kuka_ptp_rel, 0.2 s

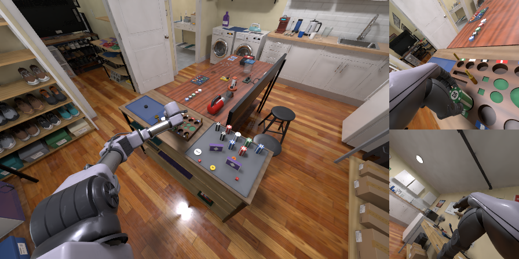R joints -52 32 129 -120 -32 141, 318 -250 189, 88 0 -47, 47 0 88, 96, tips 15 -12 123, 26 105 124, 5 106 125, -16 106 122, -40 102 103. L joints 3 56 84 20 -81 79, 412 715 104, 0 0 -100, -16 -99 0, 32, tips 15 -22 124, 22 -69 126, 5 -68 125, -12 -43 55, -28 -40 51. Torso joints 547. Base. Head 59 48. Camera 200 67 759, 34 57 -75, 86 -51 0

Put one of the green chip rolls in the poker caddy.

L: PTP_REL {A1 0.55, A2 -0.75, A3 -0.65, A4 -0.72, A5 0.20, A6 -0.46}
L: GRIP(17.1)
